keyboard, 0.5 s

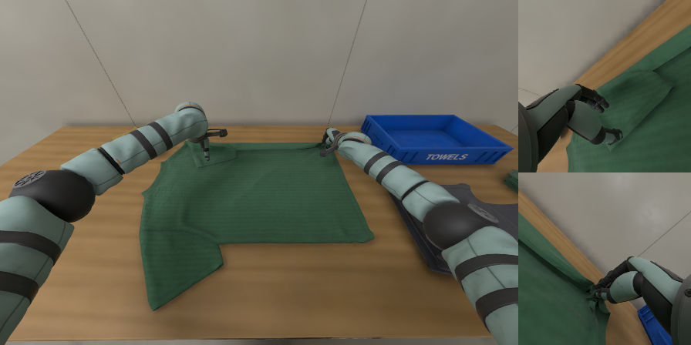R 273 413 602, -1 86 51, -1 -51 86, 0, tips 11 35 104, 18 42 105, 2 42 104. L -194 395 508, 1 100 -2, 32 -2 -95, 44, tips 13 -11 104, 18 -67 105, 3 -68 106. Base. Head 0 28. Camera 441, 0 70 72, 100 0 0

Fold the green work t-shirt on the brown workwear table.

L> d5 f24 k1 q2
